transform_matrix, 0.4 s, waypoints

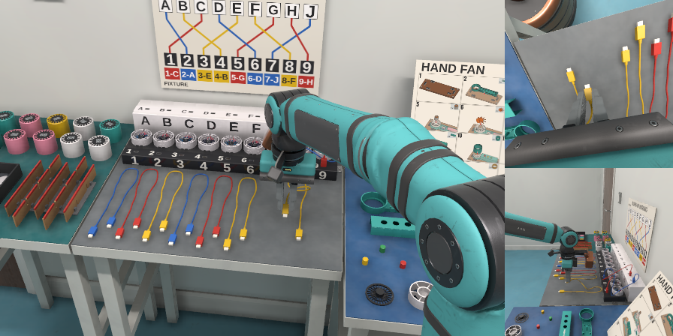R 626 -110 859, -2 2 -100, 60 80 0, 13. Base. Camera -111 387 1607, 70 -39 -59, -49 -87 0
matrix: -0.798 0.602 -0.022 0.626 0.602 0.799 0.016 -0.110 0.028 -0.001 -1.000 0.859; gripper: 0.013
base: 0.000 0.000 0.000

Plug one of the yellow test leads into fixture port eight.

matrix: -0.688 0.604 0.402 0.694 0.516 0.797 -0.313 -0.154 -0.510 -0.008 -0.860 0.883; gripper: 0.000
